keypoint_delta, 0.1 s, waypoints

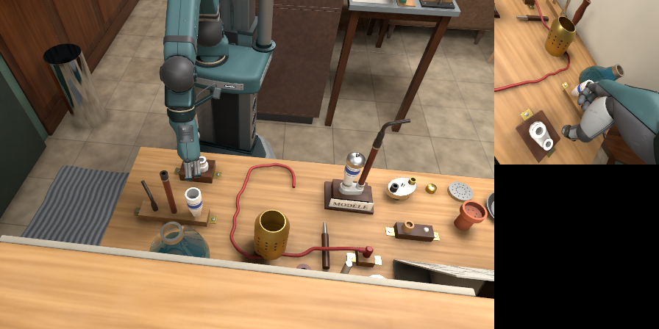R -138 707 601, -10 96 28, 12 29 -95, 37, tips 15 20 124, 23 72 99, 5 72 104. Base. Camera 832, 0 77 64, 100 -1 0

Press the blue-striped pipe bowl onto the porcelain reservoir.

R516489488467509468486497460t500500499i500500500m500501500 B499500500
